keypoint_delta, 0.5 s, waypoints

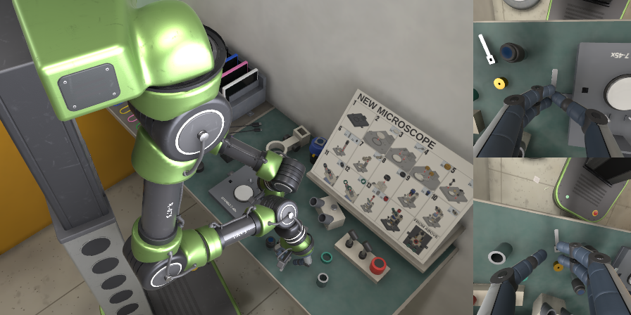R 148 1199 597, -4 99 11, -85 -9 52, 15, tips 0 -17 145, 12 15 147, -12 15 147. L 99 1213 760, 4 99 -10, -60 11 79, 0, tips 0 8 144, 12 -4 146, -12 -7 147. Base. Camera 1991, 0 78 63, 100 0 0

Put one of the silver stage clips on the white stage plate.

R500519535501500482493501487t500500500i500501500m500501500 L464483597505501503506501504t500483491i500513493m500516492 B500500500
